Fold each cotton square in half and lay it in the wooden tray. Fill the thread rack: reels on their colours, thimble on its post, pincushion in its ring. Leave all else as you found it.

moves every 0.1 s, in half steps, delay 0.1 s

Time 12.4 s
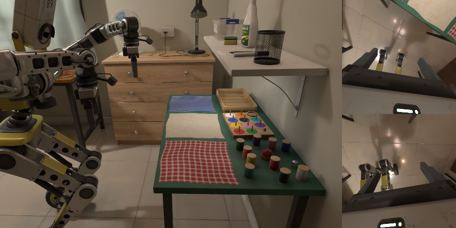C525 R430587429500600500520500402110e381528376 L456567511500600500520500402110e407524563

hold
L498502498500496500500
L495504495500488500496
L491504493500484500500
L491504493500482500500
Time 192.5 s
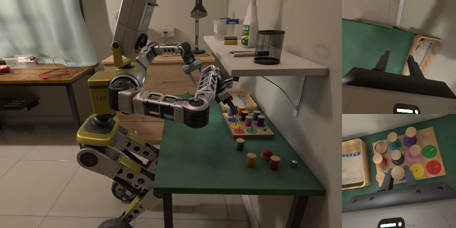C525 R573608484557582499498500400029e520577417 L542599576542591497590458494049e469558629

R500508500
R500510500
R500510500
R500510500
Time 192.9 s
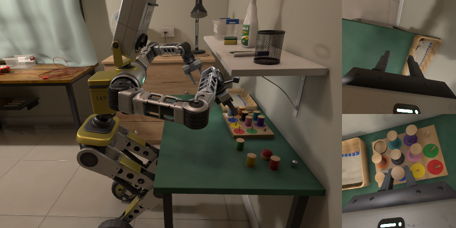C525 R573610484557582499498500400029e519579417 L542599576542591497590458494049e469558629

R500510500
R500510500
R500512500
R500512500
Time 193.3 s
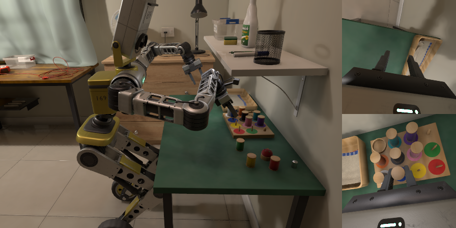C525 R573612484557582499498500400029e519580417 L542599576542591497590458494049e469558629

R500510500
R500510500
R500510500
R500510500
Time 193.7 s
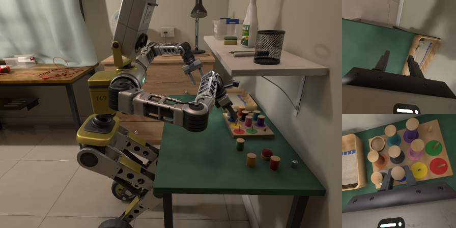C525 R573615484557582499498500400029e519581417 L542599576542591497590458494049e469558629

R500510500
R500508500
hold
hold
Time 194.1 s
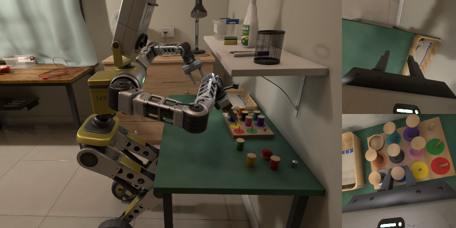C525 R573616484558582499498500400029e519582417 L542599576542591497590458494049e469558629

R500500500500502500510
hold
hold
R500498500
R498496500
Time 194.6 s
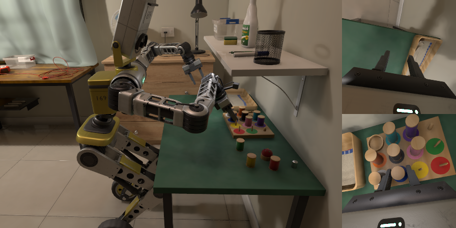C525 R573616484557582499497500400039e519582417 L542599576542591497590458494049e469558629

R496494499
R492484501
R486472500
R482466499
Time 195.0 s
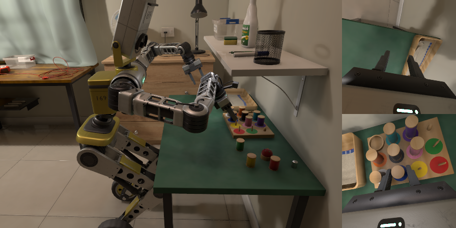C525 R571612484558582499498500400039e519580417 L542599576542591497590458494049e469558629

R482466499
R484472501
R488480500e500484498
R494488501
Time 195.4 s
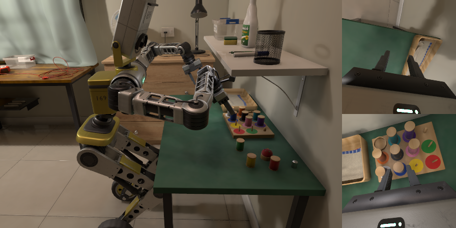C525 R568607484558582499498500400039e519577416 L542599576542591497590458494049e469558629

hold
hold
hold
R500500488500498502500
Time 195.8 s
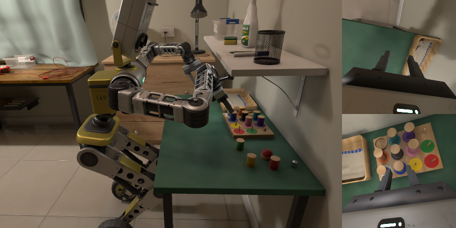C525 R567606484557582499498500400039e519576416 L542599576542591497590458494049e469558629

R498500471498498502503
R496500451
R492502434
R492502420
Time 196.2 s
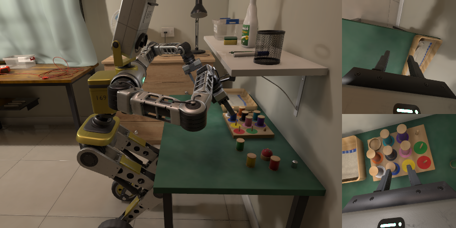C525 R566606472557582499498499400042e515577408 L542599576542591497590458494049e469558629

R495502416
R497504415e446500433
R497504415e441496434
R497504415500500500500e439496440
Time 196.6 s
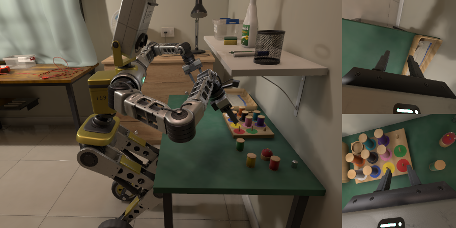C525 R565607453557582499499499400042e503577393 L542599576542591497590458494049e469558629

R497504415e437498448
R497504415e435496451
R499504415
R499506415
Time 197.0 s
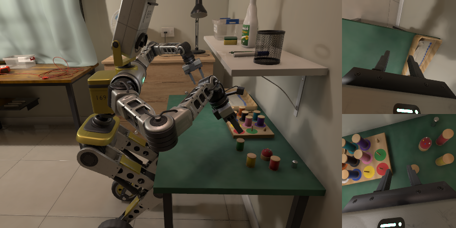C525 R565607436557582499499500400042e489577382 L542599576542591497590458494049e469557629

R499506415
R499506415
R501506415
R502508419
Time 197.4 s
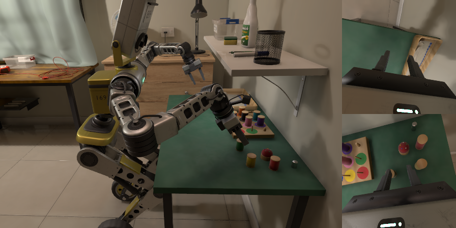C525 R564609418557582499499500400042e476575376 L542599576542591497590458494049e469557629

R505510428
R508520449
R511528469
R512532486
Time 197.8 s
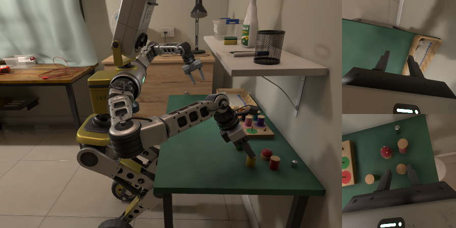C525 R566614405557582499499500400042e470575375 L542599576542591497590458494049e469557629

R513532496
R510530500
R508524501
R506516501
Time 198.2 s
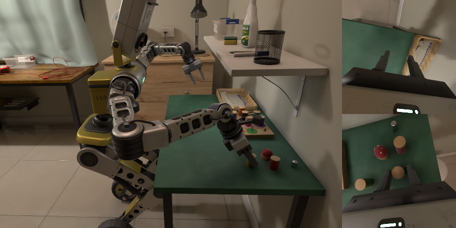C525 R569620405557582499499499400042e472577375 L542599576542591497590458494049e469557629

R504510501
hold
hold
hold
R500500500500500500460
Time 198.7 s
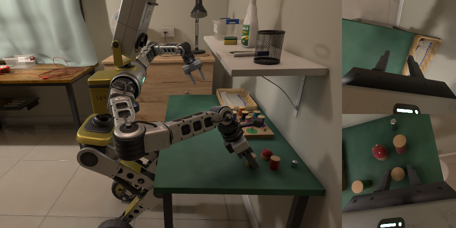C525 R569620405557582499498499400042e472577375 L542599576542591497590458494049e469557629

R500500500500500500460
R500500500500500500471
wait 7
R500494500
R500486500502500500500
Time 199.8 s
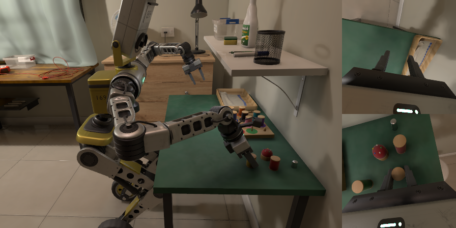C525 R569620405557582499498499400029e472577375 L542599576542591497590458494049e469557629

R500474500
R500464500
R498460510
R501460522
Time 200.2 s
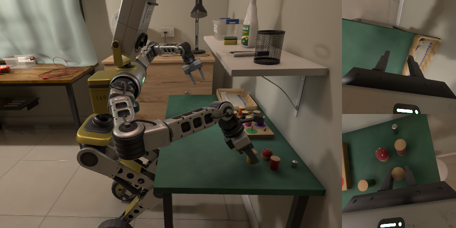C525 R569614406557582499498500400029e473576376 L542599576542591497590458494049e469557629

R502470539
R504480555e533498511
R504488567e538498514
R505494574e546500519
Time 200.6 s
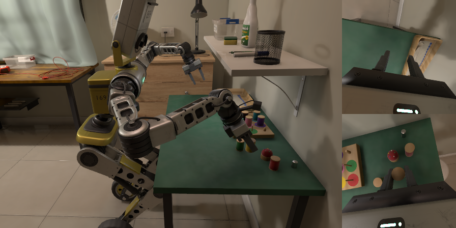C525 R569608417557582499498500400029e479576378 L542599576542591497590458494049e469558629

R504498576
R504498576
R506498576
R506498576
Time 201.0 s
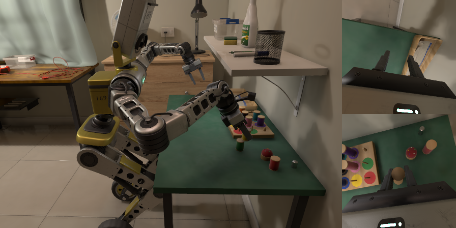C525 R571607434557582499498500400029e490577384 L542599576542591497590458494049e469558629

R504498576
R504498576
R504498576
R505500574
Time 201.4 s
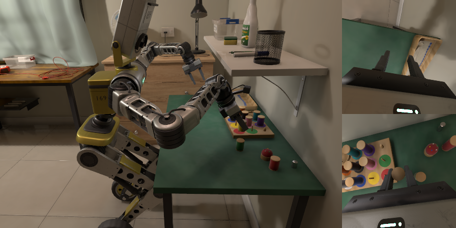C525 R572607449557582499498500400029e502578392 L542599576542591497590458494049e469558629

R503500571
R501500569e540492545
R501500559e532492539
R503500547
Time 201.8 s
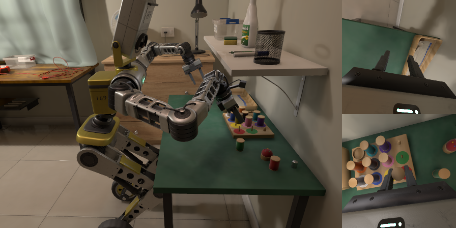C525 R572607464557582499498500400029e511577402 L542599576542591497590458494049e469558629

R501502533
R501502518
R501500508
hold
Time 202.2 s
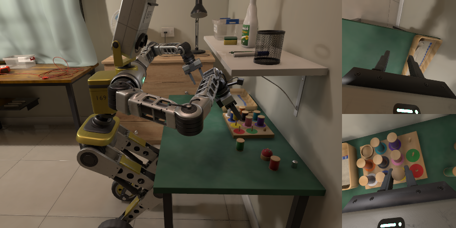C525 R573607470557582499498500400029e514578406 L542599576542591497590458494049e469558629

hold
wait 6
R500502500
hold
R502504500
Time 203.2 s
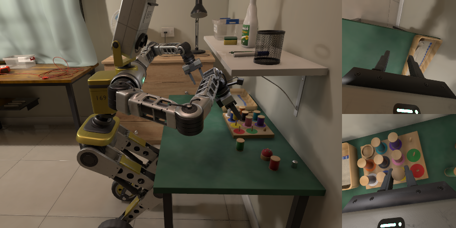C525 R573607470557582499499500400029e514578406 L542599576542591497590458494049e469558629

R502506500
R500508500498500498500
R500510500
R500510500
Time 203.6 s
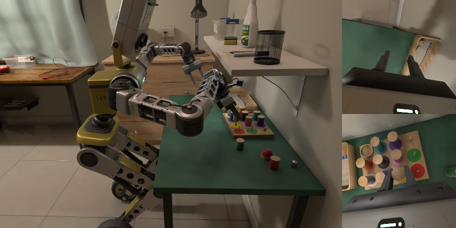C525 R573609470558582499498500400029e513578406 L542599576542591497590458494049e469558629

R500510500
R500510500
R500510500
R500510500
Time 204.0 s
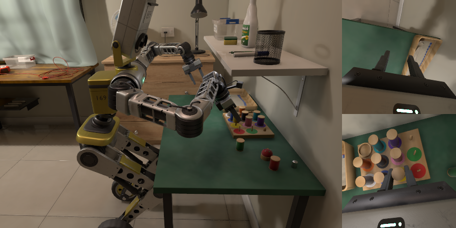C525 R573611470558582499498500400029e513580406 L542599576542591497590458494049e469558629

R500510500
R500510500
R500510500
R500510500
